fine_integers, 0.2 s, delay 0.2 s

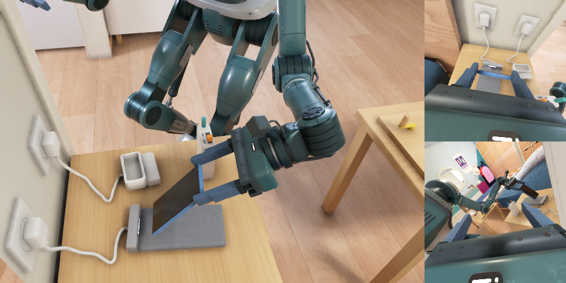R 354 -130 326, -1 100 -7, 93 -2 -36, 110. L 505 328 163, 56 -69 -47, -78 -63 -1, 72. Camera 792 524 615, -59 -36 -72, -55 84 3
35356,-12996,32567,-14162,-9763,-8966,11000,50495,32819,16253,21361,-10320,12915,7153

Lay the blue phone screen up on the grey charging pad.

35345,-13007,32571,-14160,-9763,-8968,11000,51456,31852,14215,21259,-10382,12889,6161
